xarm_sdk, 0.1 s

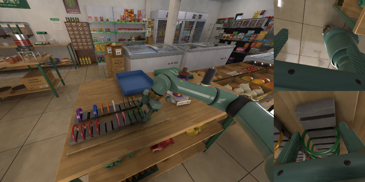R 534 -171 45, 11 43 -90, -99 -2 -13, 71. L 433 378 230, -1 0 -100, 0 -100 0, 110. Base. Head -20 34. Camera 219 -30 420, 78 -28 -56, -34 -94 0
right.set_servo_cartesian([534.3, -171.4, 45.0, -172.1, 25.0, -85.6])
right.set_gripper_position(546)
left.set_servo_cartesian([433.0, 378.4, 229.7, 179.9, 0.4, 0.0])
left.set_gripper_position(850)
base.move(0.0, 0.0, 0.0)
head.move(-19.7, 33.9)

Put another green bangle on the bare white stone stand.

right.set_servo_cartesian([533.6, -172.0, 49.0, -172.1, 25.0, -85.6])
right.set_gripper_position(490)
left.set_servo_cartesian([432.9, 378.2, 229.8, 179.9, 0.5, 0.0])
base.move(-0.1, 0.0, 0.0)
